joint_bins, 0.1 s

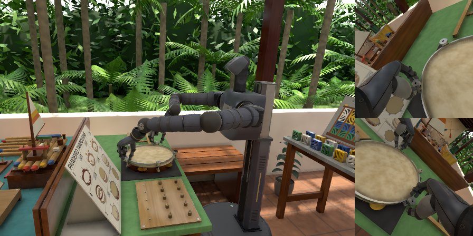R joints 85 32 -91 114 46 -75 75, 527 -37 67, 5 1 -100, 97 23 5, 34, tips 15 22 125, 23 71 125, 6 71 125, -10 41 64, -22 40 56. L joints 96 35 -107 72 95 -39 7, 700 174 68, 4 -2 -100, -86 50 -5, 15, tips 17 -30 124, 24 -61 126, 6 -61 125, -10 -40 59, -21 -40 54. Torso joints 604. Base. Camera 652 1300 581, -17 -95 -26, -99 17 4

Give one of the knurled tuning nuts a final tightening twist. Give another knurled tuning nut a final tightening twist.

128 128 128 128 128 128 127 90 128 128 128 128 128 128 128 128 128 128 128 128 128 128 128 120 126 142 116 145 117 87 2 128 128 128 128 128 128 128 128 128 128 127 127 128 127 127 128 128 128 128
